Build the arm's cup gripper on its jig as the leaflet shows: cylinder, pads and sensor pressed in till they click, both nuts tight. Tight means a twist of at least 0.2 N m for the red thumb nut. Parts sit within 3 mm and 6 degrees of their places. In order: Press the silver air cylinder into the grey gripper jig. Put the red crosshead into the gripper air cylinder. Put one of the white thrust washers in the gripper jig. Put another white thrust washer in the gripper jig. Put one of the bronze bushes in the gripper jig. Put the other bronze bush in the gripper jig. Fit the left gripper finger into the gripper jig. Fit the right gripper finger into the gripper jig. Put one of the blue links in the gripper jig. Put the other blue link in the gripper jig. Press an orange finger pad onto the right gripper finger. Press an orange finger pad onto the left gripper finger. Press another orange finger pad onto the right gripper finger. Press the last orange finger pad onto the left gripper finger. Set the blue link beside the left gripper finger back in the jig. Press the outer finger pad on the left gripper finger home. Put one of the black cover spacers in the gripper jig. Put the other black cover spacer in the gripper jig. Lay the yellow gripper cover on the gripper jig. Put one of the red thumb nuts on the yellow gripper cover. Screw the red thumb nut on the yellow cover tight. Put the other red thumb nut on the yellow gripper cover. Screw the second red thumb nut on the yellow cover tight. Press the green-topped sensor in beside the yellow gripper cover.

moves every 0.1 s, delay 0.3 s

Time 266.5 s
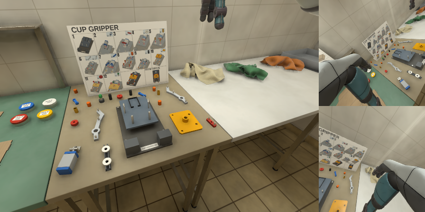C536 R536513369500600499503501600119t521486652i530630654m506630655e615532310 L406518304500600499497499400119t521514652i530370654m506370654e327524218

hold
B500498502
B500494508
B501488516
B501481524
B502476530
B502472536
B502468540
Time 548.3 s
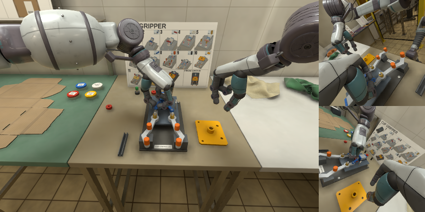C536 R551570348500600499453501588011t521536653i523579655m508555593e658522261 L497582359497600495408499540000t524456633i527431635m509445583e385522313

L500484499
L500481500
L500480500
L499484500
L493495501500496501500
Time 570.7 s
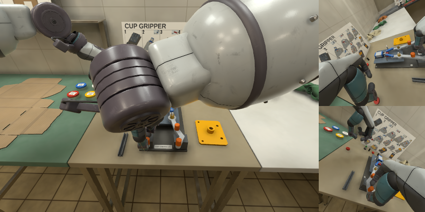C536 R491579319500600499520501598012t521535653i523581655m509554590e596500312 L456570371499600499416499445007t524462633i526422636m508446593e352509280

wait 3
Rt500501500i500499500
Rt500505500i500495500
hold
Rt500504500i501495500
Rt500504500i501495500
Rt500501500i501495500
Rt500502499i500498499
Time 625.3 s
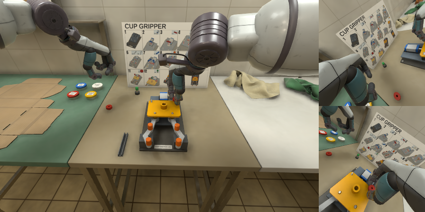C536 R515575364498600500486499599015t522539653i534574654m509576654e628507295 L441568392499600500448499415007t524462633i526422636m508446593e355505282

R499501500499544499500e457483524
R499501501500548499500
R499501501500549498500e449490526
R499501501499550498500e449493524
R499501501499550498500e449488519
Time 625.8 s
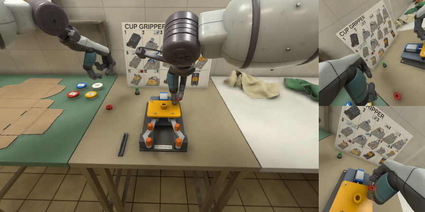C536 R515575364499600499541502591015t522539653i534574654m509576654e616502302 L441568392499600499448499415007t524462633i526422636m508446593e355505282

R499502501499549498500e449475511
R500501500500547498500e454474506
R500501500500539499500e462479503
R500501501499528499500e474486501
R500501501499515499500
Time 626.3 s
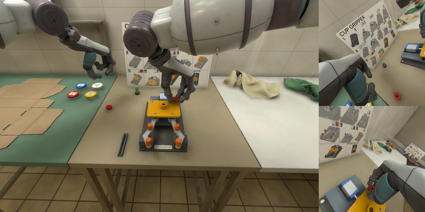C536 R515575364499600499597501524015t522539653i534574654m509576654e591494312 L441568392499600499448499415007t524462633i526422636m508446593e355505282

R500501500
R500501500500501500500
hold
hold
Rt501515496i499493498m499493497
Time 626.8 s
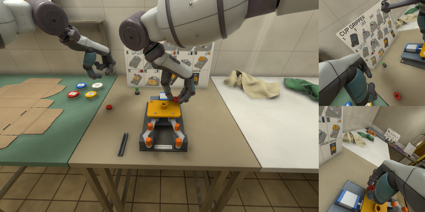C536 R515575364501600499599499489015t522539653i534574654m509576654e579488313 L441568392499600499448499415007t524462633i526422636m508446593e355505282

Rt500505499i500497499m500498499
Rt500499500i500501500m501500500
Rm500501500
Ri499501500m500501500
Rt500500499i500501500m500501500
Rt500498500i500503500m500503500
Rt500494500i500508500m500507500
Rt500494500i499509500m500508500
Rt500497500i499505500m500504500
R500500500500498500500
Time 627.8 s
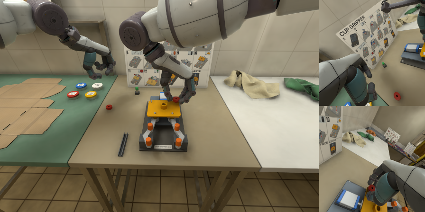C536 R515575364501600499599499488022t521536653i534578654m509579654e579488313 L441568392499600499448499415007t524462633i526422636m508446593e355505282

R500500500500489500500i500499500m500499500
R500499500500477500500
R500499499500463500500e521491489
R500499499500452501500e531489484
R500500498500447501500
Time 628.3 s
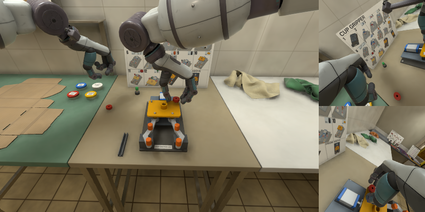C536 R515575364501600499600499500032t521532653i533584654m509584654e580488313 L441568392499600499448499415007t524462633i526422636m508446593e355505282

R501500498500446501500e555517485
R501500499501446501500e566538486
R501500500501446502500
R502500500500447502500
R501499499500448502500e551523473
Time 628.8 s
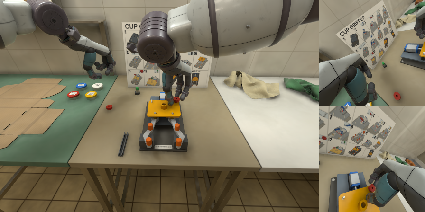C536 R515575364502600498562501579032t521532653i534584654m509584654e599488306 L441568392499600500448499415007t524462633i526422636m508446593e355505282

R501500499501453502500
R501499500501457502500
R502500500500460502500e526519484
R502500501499463502500
R501499501499466502500
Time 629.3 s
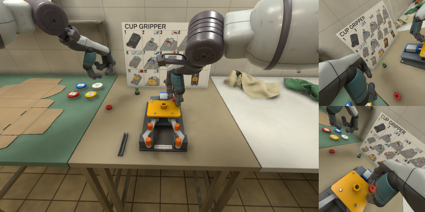C536 R515575364502600499473501596032t521532653i534584654m509584654e626503295 L441568392499600500448499415007t524462633i526422636m508446593e355505282

R500500501499467502500
R501500501499466502500e503532506
R501500501499465501500
R501501501499465501500
R500500501499462501500
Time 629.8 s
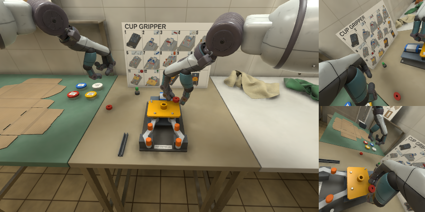C536 R515575364502600500419501559032t521532653i534584654m509584654e634512291 L441568392499600500448499415007t524462633i526422636m508446593e355505282

R500501501498459500500
R500501501498455500500e471516526
R500500501499451500500
R499499501499447500500e454508533
R499501501499446499500e449502533
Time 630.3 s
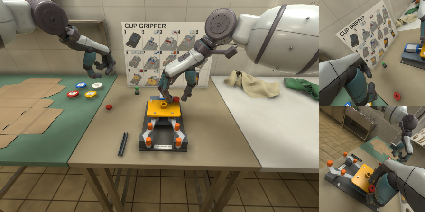C536 R516574364501600500400501491032t521532653i534584654m509584654e629527299 L441567392499600500448499415007t524462633i526422636m508446593e355505282

R498500501499446498500e447494530
R498500501499446498500e448493526
R498499500499446498500e449476521
R498499500500445498500e453454513
R499497500500451498500e459445506 Le500498499
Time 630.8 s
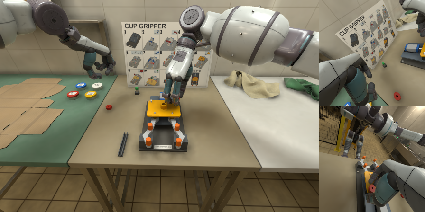C536 R516574364498600500452499412032t521532653i534584654m509584654e607530314 L441568392499600499448499415007t524462633i526422636m508446593e355505282

R499498499500462497500e469458502
R500499500500475498500t500503500i500497500m500498500e480473500 Le499503500
R501499501500488499500t500505500i500496500m500496500
Ri500496500
Rt500504500i500495500m500496500
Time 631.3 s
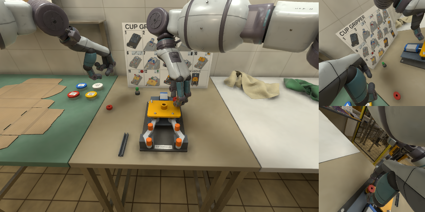C536 R515575365499600499534499406031t521532653i534583654m509584654e587513320 L441568392499600500448499415007t524462633i526422636m508446593e356505282

Rt500504500i500495500m500496500
Rt500504500i500495500m500496500
Rt500499500i500495500m500501500
Rt500504499i500499500m500499500
Rt501512497i499496498m500495498
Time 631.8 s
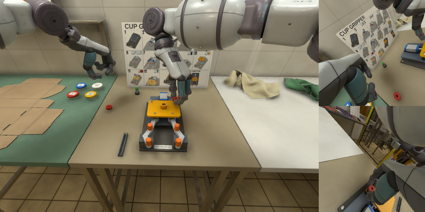C536 R515574364500600499540499408019t522537653i534576655m509578654e584509319 L441568392499600500448499415007t524462633i526422636m508446593e355505282

Rt501516495i499494497m499493497
Rt501515496
Rt501515496i499493498m500493498
Rt501515496m500493498
Rt501516495
Ri498493498
R500500499500505500500t501520494i498491497m499491497e500495499
R500500499500515500500e501486496
R500500499500528500500e509489494
R500500499500542500500
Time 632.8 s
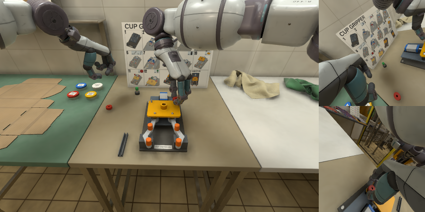C536 R515574365500600499540499408015t522540653i534574654m509577654e584509319 L441568392499600499448499415007t524462633i526422636m508446593e355505282

R501500499500551501500
R501500499500554501500e544504484
R500501499500554501500e551514481
R500500499500554501500
R500500499501554502500
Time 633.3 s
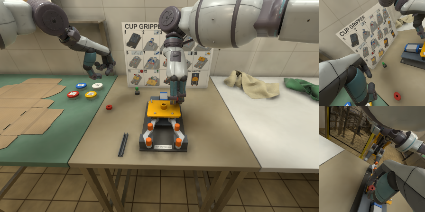C536 R516575364501600499481499402015t522540653i534574654m508576654e593507316 L441568392499600500448499415007t524462633i526422636m508446593e355505282

R500500499501554502500e547490467
R500500500501552502500e538479466
R500500500501548501500
R500500500501545501500e519465469
R500500500502540501500
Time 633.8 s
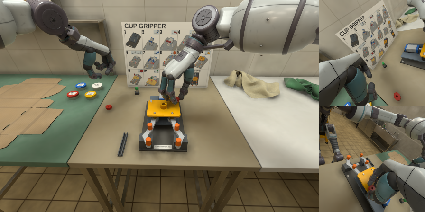C536 R515574364502600498407501464015t521540653i534573654m508576654e618507303 L441568392499600500448499415007t524462633i526422636m508446593e355505282

R499500500502536501500e494449476
R499500500501533500500
R500500500501529500500e477450483
R500500500501525500500e487473490
R500500500501522500500e496491496
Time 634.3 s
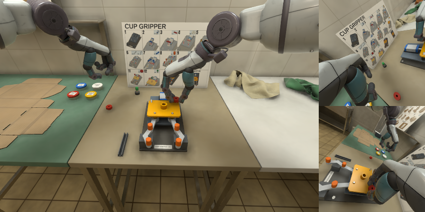C536 R515575364500600498410501543015t521540653i534573654m508576654e624487288 L441568392499600499448499415007t524462633i526422636m508446593e355505282

R500500501500521499500e497497500
R500500501500522499500e497499502
R500500501501526499500e499504505
R500500501501530500500e500513511
R500500501500533500500e498520517
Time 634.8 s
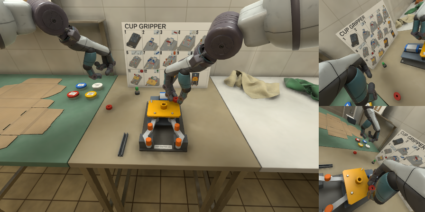C536 R515575363500600498439501579014t521540653i534574654m508577654e618474284 L441568392499600499448499415007t524462633i526422636m508446593e355505282

R500501501500538500500e493526524
R500500501500544499500e483526530
R500500501500548499500e472521533
R500500501500550499500e466527537
R500500501500552499500
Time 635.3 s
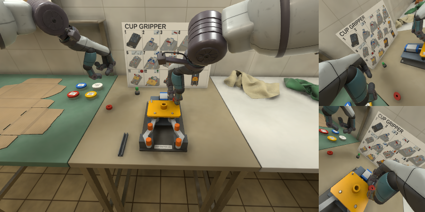C536 R515575364500600499492501600015t521540653i534574654m508577654e617482291 L441568392499600500448499415007t524462633i526422636m508446593e355505282

R500501501499553499500e450502527
R500500501498553498500e446492521
R500500500498554498500e451496518
R501500500499550498500e460499514
R501500500499539499500e468491506
